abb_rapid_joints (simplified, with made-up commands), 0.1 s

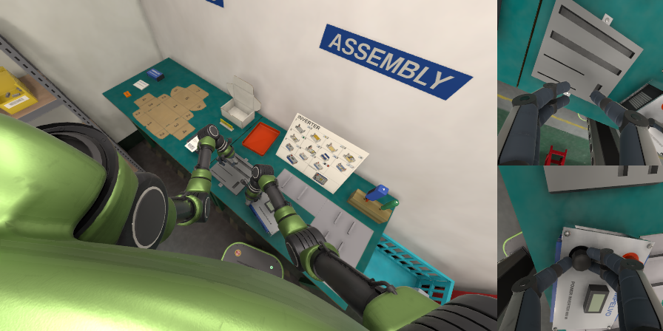R joints -41 19 59 29 -95 59, 404 112 85, 10 -4 -99, 93 -34 11, 20, tips 0 -19 143, 12 18 146, -12 18 146. L joints 20 12 78 39 -101 77, 517 307 149, 0 -1 -100, 5 -100 1, 30, tips 0 24 146, 12 -23 146, -12 -23 146. Torso joints 810. Base. Camera 96 26 1015, 45 17 -87, 36 -93 0
T_ROB_R: MoveAbsJ [-40.9,18.8,58.6,29.1,-94.7,59.1], v10, fine, tool0;
T_ROB_R: g_MoveTo 20.1;
T_ROB_R: Set_thumb [0.0,-19.4,143.1];
T_ROB_R: Set_index [11.5,18.0,146.2];
T_ROB_R: Set_middle [-11.5,17.7,146.3];
T_ROB_L: MoveAbsJ [20.0,12.2,77.7,39.1,-100.9,76.9], v10, fine, tool0;
T_ROB_L: g_MoveTo 30.1;
T_ROB_L: Set_thumb [0.0,24.5,145.9];
T_ROB_L: Set_index [11.5,-22.8,146.5];
T_ROB_L: Set_middle [-11.5,-22.7,146.4];
Set_torso [810.4];
Set_base [0.0,0.0,0.0];

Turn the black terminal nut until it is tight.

T_ROB_R: MoveAbsJ [-40.9,18.8,58.7,29.0,-94.7,59.1], v10, fine, tool0;
T_ROB_R: g_MoveTo 32.2;
T_ROB_R: Set_thumb [0.0,-26.9,144.6];
T_ROB_R: Set_index [11.5,25.0,146.2];
T_ROB_R: Set_middle [-11.5,25.2,146.3];
T_ROB_L: g_MoveTo 30.4;
T_ROB_L: Set_thumb [0.0,24.8,145.4];
T_ROB_L: Set_index [11.5,-23.2,146.6];
T_ROB_L: Set_middle [-11.5,-23.1,146.5];
